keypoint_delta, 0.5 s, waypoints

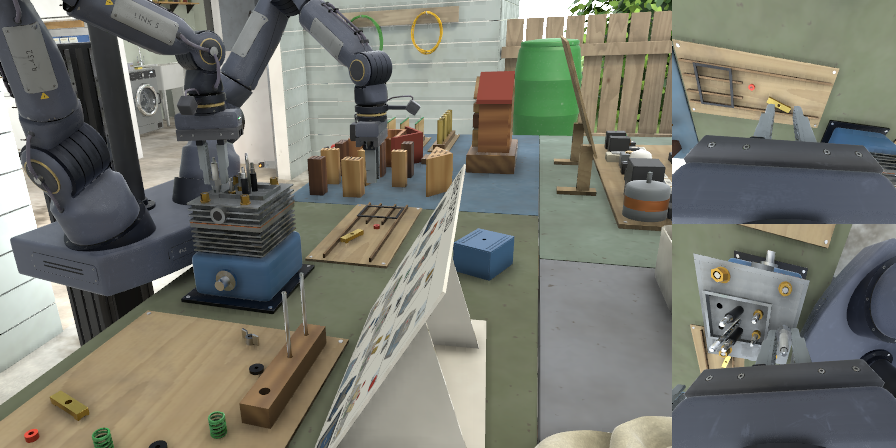R -236 252 987, 0 100 1, -100 0 5, 20. L 65 308 1151, 0 100 0, -26 0 -96, 26. Base. Camera 462, -2 34 94, 100 5 0

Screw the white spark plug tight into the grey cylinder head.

R499500499469499483533499516 L500500500 B500500500
